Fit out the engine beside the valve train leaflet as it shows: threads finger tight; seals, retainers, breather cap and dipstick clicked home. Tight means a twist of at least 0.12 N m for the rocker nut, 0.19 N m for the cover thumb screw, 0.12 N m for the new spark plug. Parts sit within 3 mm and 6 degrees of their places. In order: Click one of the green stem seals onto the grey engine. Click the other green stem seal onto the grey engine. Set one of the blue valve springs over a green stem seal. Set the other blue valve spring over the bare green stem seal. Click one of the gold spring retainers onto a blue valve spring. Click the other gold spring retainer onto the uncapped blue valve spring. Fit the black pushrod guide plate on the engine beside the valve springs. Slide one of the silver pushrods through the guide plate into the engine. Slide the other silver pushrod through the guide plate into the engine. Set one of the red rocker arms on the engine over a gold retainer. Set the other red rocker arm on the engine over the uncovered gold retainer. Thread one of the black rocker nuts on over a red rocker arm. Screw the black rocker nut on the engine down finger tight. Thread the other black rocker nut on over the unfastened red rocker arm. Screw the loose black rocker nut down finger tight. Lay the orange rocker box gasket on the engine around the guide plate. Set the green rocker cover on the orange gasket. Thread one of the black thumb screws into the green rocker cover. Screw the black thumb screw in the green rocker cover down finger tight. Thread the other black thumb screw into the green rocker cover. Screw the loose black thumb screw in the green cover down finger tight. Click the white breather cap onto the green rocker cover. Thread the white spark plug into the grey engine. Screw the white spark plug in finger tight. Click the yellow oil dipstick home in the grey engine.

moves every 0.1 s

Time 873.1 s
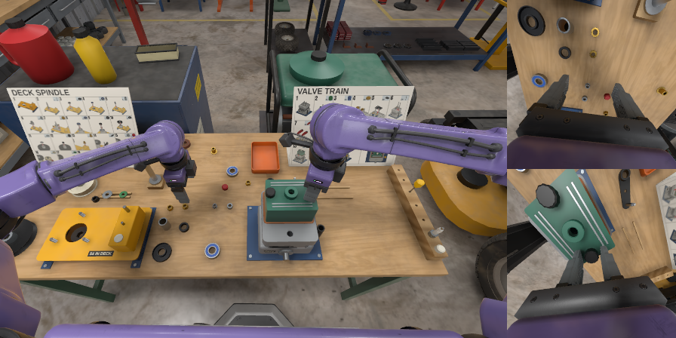C553 R537620323500600500527500596034e613558287 L449647341500600500499500600080e387581286

R500500500500467500500
hold
R500500499500493500500
R500500499500498500466
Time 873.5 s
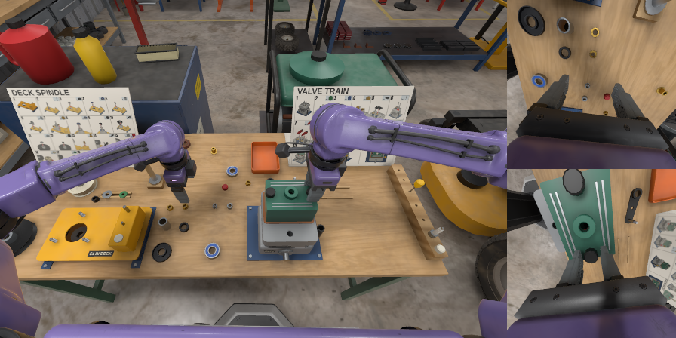C553 R537620323500600500499500600034e613559287 L449647341500600500499500600080e387581286

hold
R500500500
hold
R500500500500501500500
R500500500500508500500
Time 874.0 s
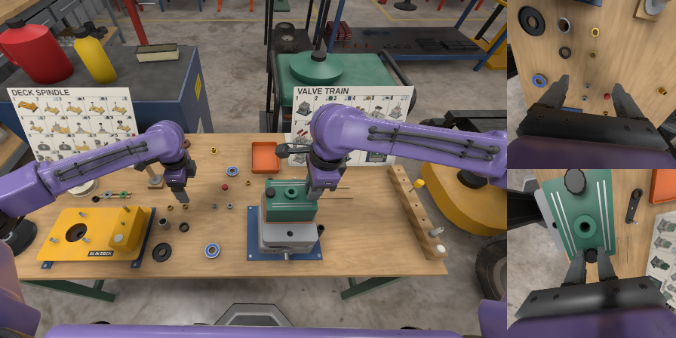C553 R537620322500600500498500600024e613559287 L449647341500600500499500600080e387581286

R500501500500518500500e500500500
R500501500500537500500
R500501500500555500500
R500501500500568500500e498485498
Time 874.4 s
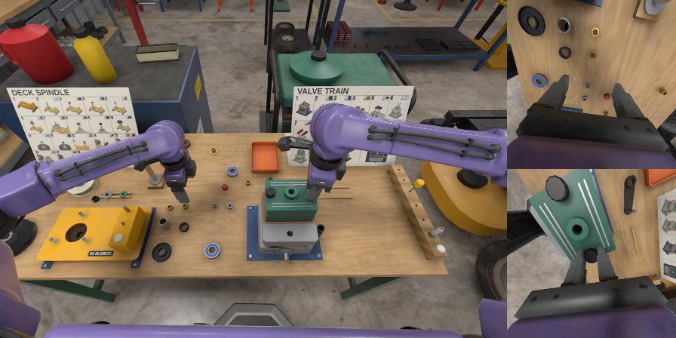C553 R537620323500600500529500596024e613558287 L449647341500600500499500600080e387581286

R500501500500574500500
R500501500500576500500
R500501500500577500500e497481497
R500501500500578500500
